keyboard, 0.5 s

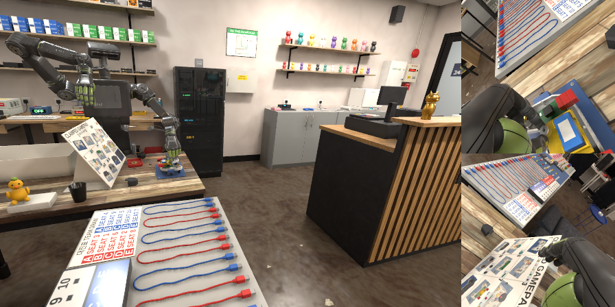R -709 137 1132, 0 100 0, 41 0 -91, 96, tips 15 -12 123, 21 106 124, 4 106 125, -13 107 122, -28 104 102. L -314 439 1120, 0 100 1, -40 -1 92, 0, tips 13 -37 123, 17 -58 124, 7 -44 67, -10 -40 59, -21 -40 54. Base. Camera 1244, 1 32 95, 100 -4 0

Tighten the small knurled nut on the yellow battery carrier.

R> s1 L> d3 f1 s2 i1 e32 thumb -4 11 4 index -2 -11 3 middle 0 0 -1 little -1 0 0
